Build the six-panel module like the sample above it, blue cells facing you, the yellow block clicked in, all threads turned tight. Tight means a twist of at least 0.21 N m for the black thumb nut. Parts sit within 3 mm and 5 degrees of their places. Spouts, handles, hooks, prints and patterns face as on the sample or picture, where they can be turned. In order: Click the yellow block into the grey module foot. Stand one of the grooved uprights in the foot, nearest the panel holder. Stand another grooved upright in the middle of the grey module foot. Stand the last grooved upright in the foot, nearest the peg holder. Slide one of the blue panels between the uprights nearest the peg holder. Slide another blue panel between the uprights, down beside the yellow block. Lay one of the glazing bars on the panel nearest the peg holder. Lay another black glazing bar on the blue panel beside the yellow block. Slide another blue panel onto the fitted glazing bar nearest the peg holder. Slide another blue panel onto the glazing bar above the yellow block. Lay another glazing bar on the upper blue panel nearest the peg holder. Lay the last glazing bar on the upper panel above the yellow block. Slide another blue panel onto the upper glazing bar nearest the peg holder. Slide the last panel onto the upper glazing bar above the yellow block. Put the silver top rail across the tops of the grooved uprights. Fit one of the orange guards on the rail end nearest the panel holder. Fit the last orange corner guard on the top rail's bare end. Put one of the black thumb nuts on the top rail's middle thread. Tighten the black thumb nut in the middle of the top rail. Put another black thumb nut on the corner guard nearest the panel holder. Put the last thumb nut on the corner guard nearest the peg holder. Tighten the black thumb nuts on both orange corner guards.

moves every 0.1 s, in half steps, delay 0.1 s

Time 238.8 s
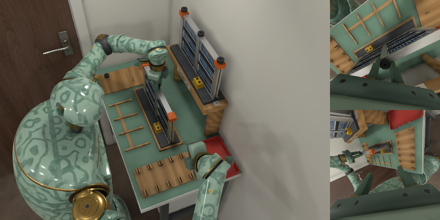C552 R520734388475571565526570434069e510721288 L493764489499600500550500587027e434730524

L500498500500610500500
L500498500500612500500
L501498502500610500500
L501498502500610500500
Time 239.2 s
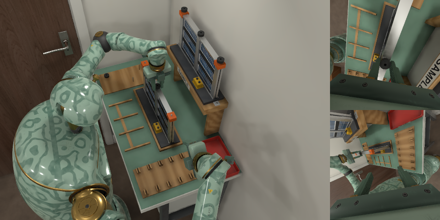C552 R520734388475571565526570434069e510721288 L493764489499600500597501525027e433726524

L501498502500612500500
L501498502502612499500
L501498502502610499500
L501498502500610500500
